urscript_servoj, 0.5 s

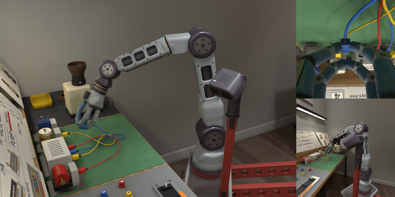R joints -14 5 108 26 40 -135, 830 205 81, 41 39 -83, -69 73 0, 10, tips 18 -13 146, 18 13 146, -18 4 145, -18 -5 145. Torso joints 99. Base. Camera 317 1211 698, 20 -88 -42, -98 -22 -1
servoj([-0.2500, 0.0792, 1.8849, 0.4456, 0.6921, -2.3501])
rq_move(235)
set_thumb([0.018, -0.013, 0.146])
set_index([0.018, 0.013, 0.146])
set_middle([-0.018, 0.004, 0.145])
set_ring([-0.018, -0.005, 0.145])
set_torso([0.099])
set_base([0.000, 0.000, 0.0000])

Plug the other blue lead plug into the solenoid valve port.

servoj([-0.1172, 0.2538, 1.6725, 0.4637, 0.7585, -2.4072])
rq_move(255)
set_thumb([0.018, 0.017, 0.128])
set_index([0.018, -0.029, 0.117])
set_middle([-0.018, -0.033, 0.115])
set_ring([-0.018, 0.033, 0.116])
set_base([0.000, 0.000, -0.0004])
